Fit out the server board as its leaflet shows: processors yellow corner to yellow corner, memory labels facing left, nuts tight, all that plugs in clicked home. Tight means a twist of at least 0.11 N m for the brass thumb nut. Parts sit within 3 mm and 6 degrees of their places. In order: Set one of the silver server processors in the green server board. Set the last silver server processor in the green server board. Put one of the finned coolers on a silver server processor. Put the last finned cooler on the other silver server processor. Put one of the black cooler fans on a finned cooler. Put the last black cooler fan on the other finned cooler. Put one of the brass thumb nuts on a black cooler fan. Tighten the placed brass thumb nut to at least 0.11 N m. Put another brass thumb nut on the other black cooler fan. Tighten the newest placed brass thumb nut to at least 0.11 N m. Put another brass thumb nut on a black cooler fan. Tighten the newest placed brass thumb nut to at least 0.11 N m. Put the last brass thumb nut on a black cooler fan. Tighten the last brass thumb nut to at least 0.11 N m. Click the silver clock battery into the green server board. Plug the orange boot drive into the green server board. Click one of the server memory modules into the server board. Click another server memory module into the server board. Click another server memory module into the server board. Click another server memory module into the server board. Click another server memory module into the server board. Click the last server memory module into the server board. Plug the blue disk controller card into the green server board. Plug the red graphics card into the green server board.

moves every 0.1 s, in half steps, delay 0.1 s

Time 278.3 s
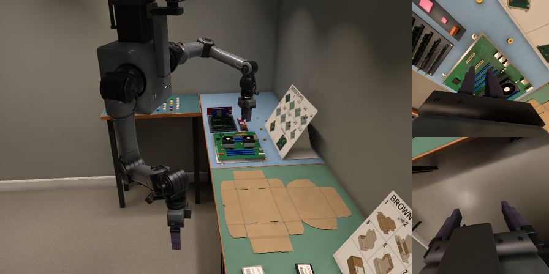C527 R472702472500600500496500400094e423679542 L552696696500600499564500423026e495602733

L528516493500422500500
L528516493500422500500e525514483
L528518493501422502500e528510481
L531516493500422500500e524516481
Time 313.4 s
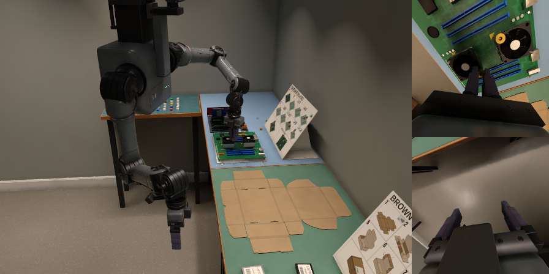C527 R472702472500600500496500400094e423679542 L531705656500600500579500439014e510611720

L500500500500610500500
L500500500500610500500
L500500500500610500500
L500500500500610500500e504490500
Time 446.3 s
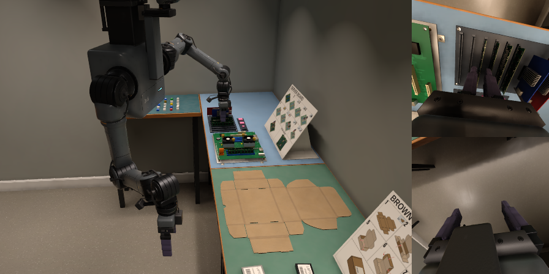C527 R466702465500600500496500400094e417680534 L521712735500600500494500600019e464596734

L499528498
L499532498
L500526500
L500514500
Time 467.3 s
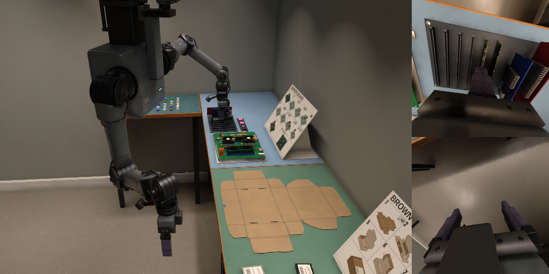C527 R466702465500600500496500400094e417680534 L520715748500600500494500600002e466597734

L508454470500540500500
L512472453500562500500e491500501
L515494443500576500500e504504500
L517502439500582500500
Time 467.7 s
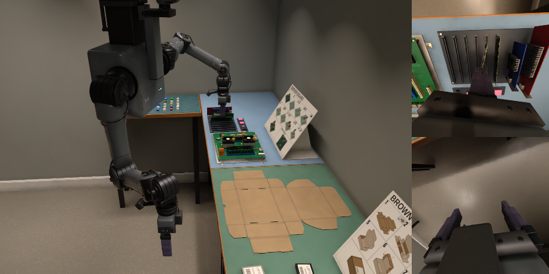C527 R466702465500600500496500400094e417679534 L522707742500600500522500597002e461595735

L515502438500582500500
L515502438500582500500
L515502438500582500500
L517502439500582500500
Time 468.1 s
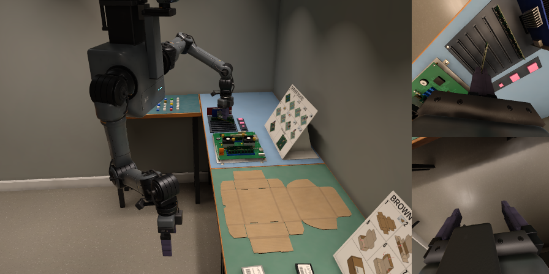C527 R466702465500600500496500400094e417679534 L525708728500600500576500565002e465595734

L517502439500584500500
L517502439500584500500
L515502438500582500500
L515502438500582500500
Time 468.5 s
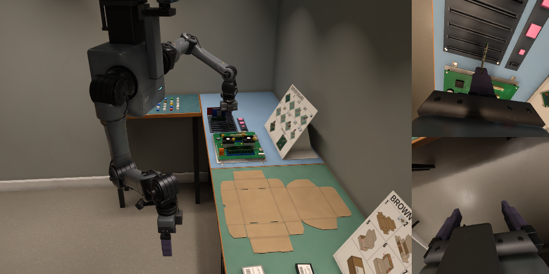C527 R466702465500600500496500400094e417679534 L529708715500600500600500507002e471596732

L515502438500582500500
L516502440500582500500
L516502440500584500500
L515502438500584500500
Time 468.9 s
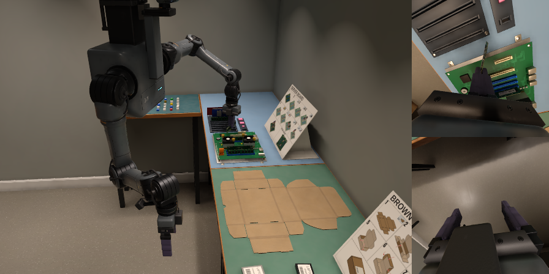C527 R466702465500600500496500400094e417679534 L532708701500600500584500446002e478598730

L516502440500582500500
L516502440500580500500
L516502444500576500500e543504479
L512510461500554500500
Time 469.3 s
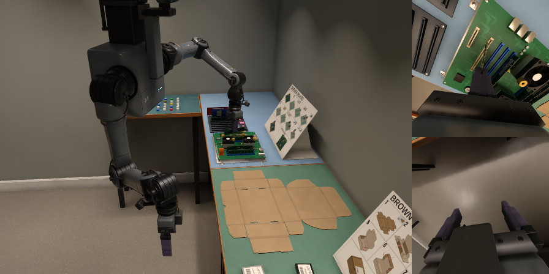C527 R466702465500600500496500400094e417679534 L536709687500600500536500407002e487601726

L508516479500530500500
L499516491500514500500
L500508496500506500500
L499502498500502500500
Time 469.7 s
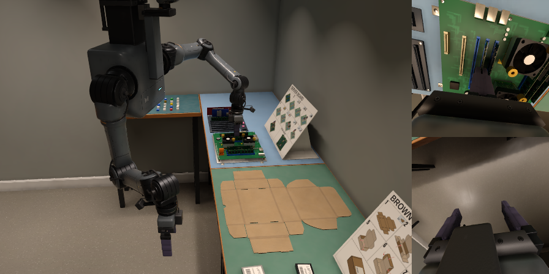C527 R466702465500600500496500400094e417679534 L538712681500600500508500400002e492601723

hold
L500500500
hold
hold
L500504500
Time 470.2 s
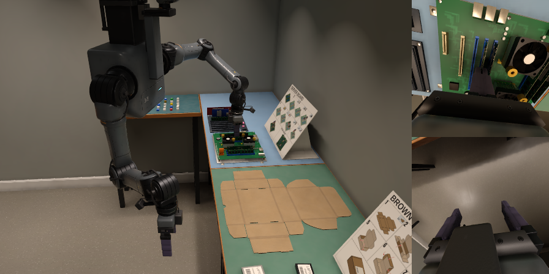C527 R466702465500600500496500400094e417679534 L537712681500600500507500400002e493601723

L500508500
L496514500
L494520501
L490524503
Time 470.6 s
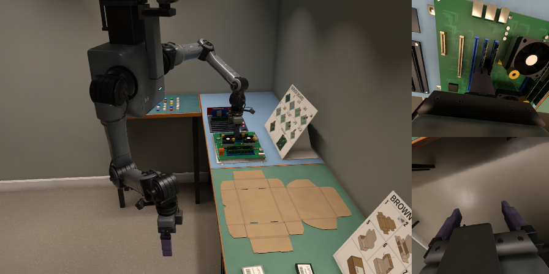C527 R466702465500600500496500400094e417679534 L537714681500600500507500400002e493602723

L487530501
L488532488
L490532483
L484536505
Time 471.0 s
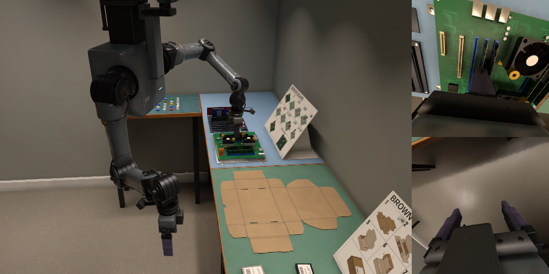C527 R466702466500600500496500400094e417679534 L537714681500600501507501400002e493602722

L478536527
L481534518500500500500
L485524502
L494512497
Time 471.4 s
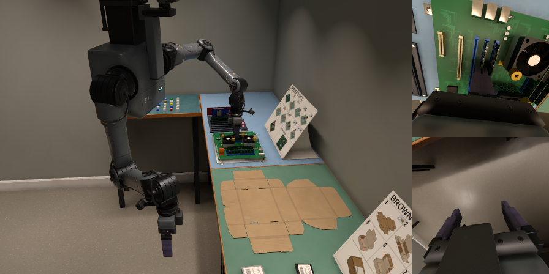C527 R466702465500600500496500400094e417679534 L537715681501600498507498400002e491602723

L499500498
L500498500
L500498500
hold
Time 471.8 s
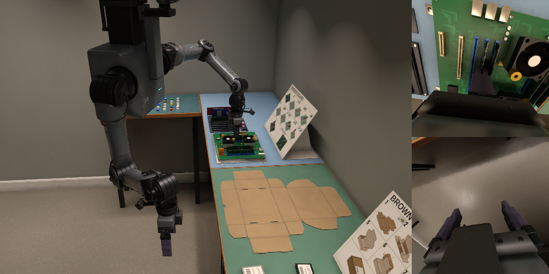C527 R466702465500600500496500400094e417679534 L537715681501600500507500400002e493603723

hold
L500498500501500502511
hold
hold
L500498500
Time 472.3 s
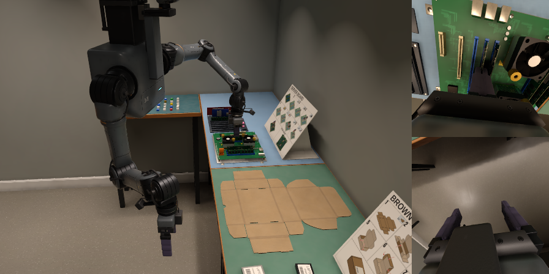C527 R466702465500600500496500400094e417679534 L537715681501600501506501400008e493603722

hold
hold
L500468500
L498440508
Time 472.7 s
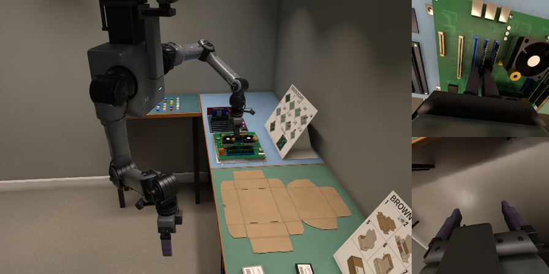C527 R466702465500600500496500400094e417679534 L537714681500600501506501400013e494603722

L491444540
L484464567
L478488585
L477504592
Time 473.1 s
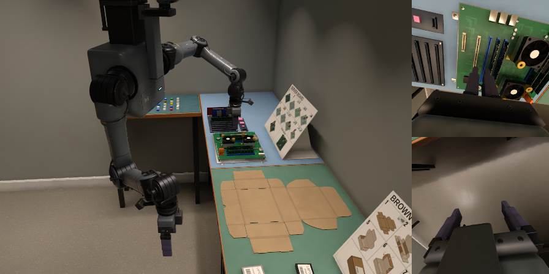C527 R466702465500600500496500400094e417679534 L535703691500600501507501400013e484599727

L478510594
L478510594500500500503
L477510595
L477508595
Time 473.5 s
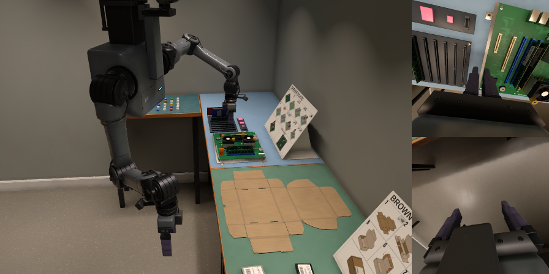C527 R466702465500600500496500400094e417679534 L530705712500600500507500400013e473596732

Re498500501 L477508595e464498510
L478510594
L478510594
L477510595500500500500
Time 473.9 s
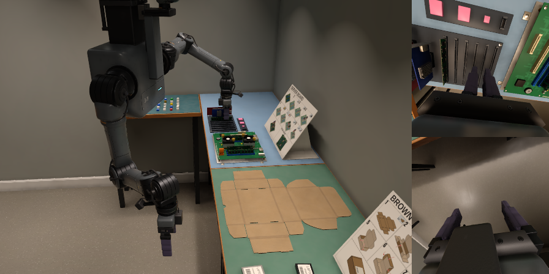C527 R466702465500600500496500400094e417679534 L525707733500600500507500400016e465595734

L477508592
L480510584
L488518558
L493522532
